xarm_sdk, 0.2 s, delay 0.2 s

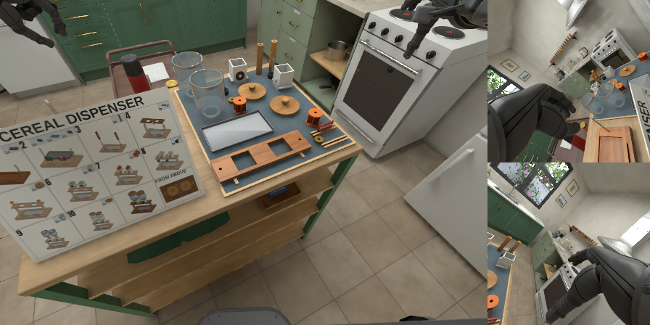R 571 -331 384, 49 -9 -87, 85 -15 50, 81, tips 13 -11 103, 20 89 104, 5 90 105, -8 34 56, -18 33 50. L 572 328 383, 36 -11 -93, -79 50 -36, 16, tips 13 -25 105, 20 -53 105, 5 -54 106, -8 -34 55, -18 -33 50. Base. Head -2 52. Camera 129 -5 561, 61 -2 -79, -4 -100 0
right.set_servo_cartesian([571.1, -331.0, 383.6, 150.2, 0.0, 80.1])
right.set_gripper_position(850)
right.move_thumb(12.7, -10.6, 103.2)
right.move_index(19.9, 88.9, 104.3)
right.move_middle(5.2, 89.6, 105.3)
right.move_ring(-8.2, 33.7, 55.6)
right.move_little(-18.1, 33.0, 50.4)
left.set_servo_cartesian([572.5, 328.2, 382.9, -158.7, 5.3, -120.1])
left.set_gripper_position(171)
left.move_thumb(12.9, -24.7, 104.6)
left.move_index(19.7, -53.2, 105.3)
left.move_middle(5.3, -53.8, 105.6)
left.move_ring(-7.9, -34.0, 55.3)
left.move_little(-17.7, -33.0, 50.1)
base.move(0.0, 0.0, 0.0)
head.move(-2.0, 52.2)

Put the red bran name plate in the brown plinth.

right.set_servo_cartesian([570.8, -330.1, 384.0, 150.1, 0.0, 80.1])
right.move_thumb(12.5, -10.3, 103.3)
right.move_index(20.0, 89.0, 104.3)
right.move_middle(4.8, 89.6, 105.3)
right.move_ring(-8.2, 33.7, 55.4)
right.move_little(-18.0, 33.0, 50.3)
left.set_servo_cartesian([572.3, 328.8, 382.7, -158.7, 5.2, -120.1])
left.set_gripper_position(176)
left.move_thumb(12.9, -24.5, 104.6)
left.move_index(20.2, -52.9, 105.3)
left.move_middle(5.2, -53.5, 105.5)
left.move_ring(-7.9, -34.0, 55.4)
left.move_little(-17.5, -33.1, 50.2)
base.move(46.8, -64.9, 4.9)
